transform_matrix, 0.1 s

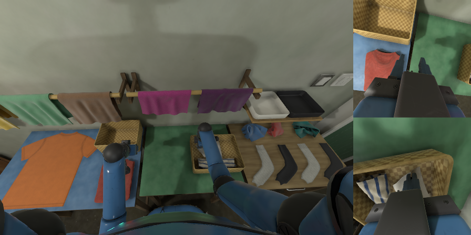R 527 -185 819, 2 1 -100, 100 0 1, 3. L 441 219 1007, 49 0 -87, 0 -100 0, 40. Base. Head -3 52. Camera 106 -4 1684, 62 -3 -78, -5 -100 0
right matrix: 0.003 1.000 0.015 0.527 1.000 -0.003 0.007 -0.185 0.007 0.015 -1.000 0.819; gripper: 0.003
left matrix: 0.870 -0.002 0.493 0.441 -0.004 -1.000 0.003 0.219 0.493 -0.004 -0.870 1.007; gripper: 0.040
base: 0.000 0.000 0.000
head: -0.053 0.900

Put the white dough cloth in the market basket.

right matrix: 0.003 0.999 0.032 0.527 1.000 -0.003 0.006 -0.191 0.006 0.032 -0.999 0.833; gripper: 0.000
